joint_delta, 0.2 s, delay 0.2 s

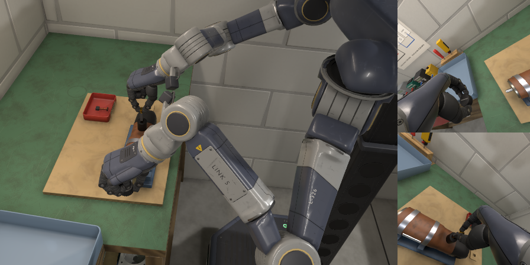R joints 8 56 -67 97 16 -100 66, 505 12 1019, 6 -1 -100, 100 -6 6, 0, tips 15 38 124, 16 55 125, 7 45 63, -10 43 55, -22 42 50. L joints 65 55 -67 114 37 -93 36, 482 291 1044, 0 0 -100, -98 -18 0, 21, tips 15 -28 124, 24 -65 125, 6 -63 125, -10 -43 56, -22 -42 51. Torso joints 645. Base. Camera 338 762 1685, 1 -72 -70, -99 -8 8

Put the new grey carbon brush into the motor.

R504498495500500505502500t502513495i502487495m500500500r500500500l500500500 L500500500500500500500485t502480493i498509497m501509497r500500500l501501501 B500500500
